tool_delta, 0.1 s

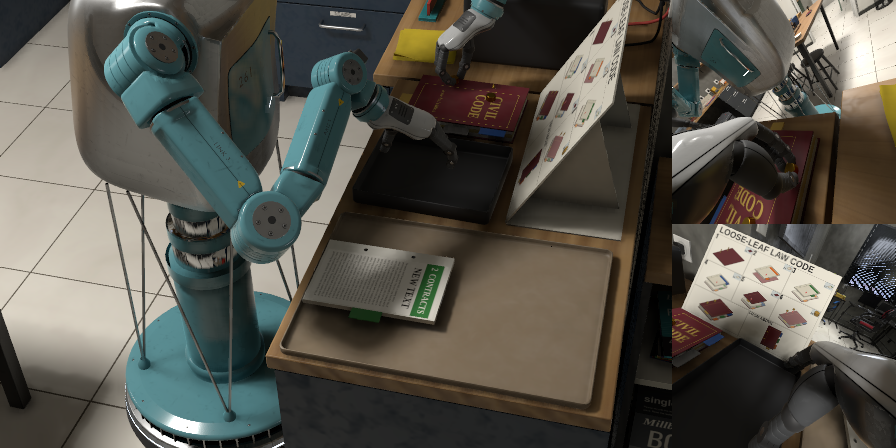R 83 1040 1469, 11 94 31, 94 0 -33, 96, tips 15 -12 123, 21 106 124, 4 106 125. L 177 1097 1805, 0 100 1, 86 0 52, 10, tips 14 -35 123, 24 -60 125, 6 -60 124. Base. Camera 1143, -3 63 78, 100 5 0

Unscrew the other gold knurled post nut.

R500500500 L501500500500500443490t503488496i499506498m500504498 B500500500
